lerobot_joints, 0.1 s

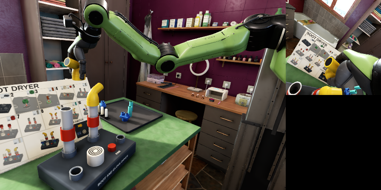R joints 49 52 65 -107 62, 474 -661 321, 0 0 -100, -17 -98 0, 36, tips 15 21 124, 22 72 126, 5 71 126, -12 64 122. Torso joints 807. Base. Camera 807 -171 431, -81 -51 -30, -55 83 7
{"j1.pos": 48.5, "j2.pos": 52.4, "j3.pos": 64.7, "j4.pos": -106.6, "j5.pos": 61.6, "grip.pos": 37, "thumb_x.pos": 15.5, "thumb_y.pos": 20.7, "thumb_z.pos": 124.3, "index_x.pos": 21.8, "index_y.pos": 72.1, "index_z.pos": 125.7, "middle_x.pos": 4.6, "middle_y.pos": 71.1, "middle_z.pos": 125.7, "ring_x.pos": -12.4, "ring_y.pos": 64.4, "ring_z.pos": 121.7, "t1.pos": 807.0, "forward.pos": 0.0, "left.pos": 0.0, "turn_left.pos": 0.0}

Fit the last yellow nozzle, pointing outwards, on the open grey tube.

{"j1.pos": 48.3, "j2.pos": 52.5, "j3.pos": 65.0, "j4.pos": -106.8, "j5.pos": 61.6, "grip.pos": 21, "thumb_x.pos": 18.5, "thumb_y.pos": 52.8, "thumb_z.pos": 114.2, "index_x.pos": 20.3, "index_y.pos": 51.2, "index_z.pos": 119.7, "middle_x.pos": 4.8, "middle_y.pos": 59.4, "middle_z.pos": 122.3, "ring_x.pos": -12.4, "ring_y.pos": 63.8, "ring_z.pos": 121.7, "t1.pos": 807.0, "forward.pos": 20.5, "left.pos": 0.7, "turn_left.pos": 4.4}
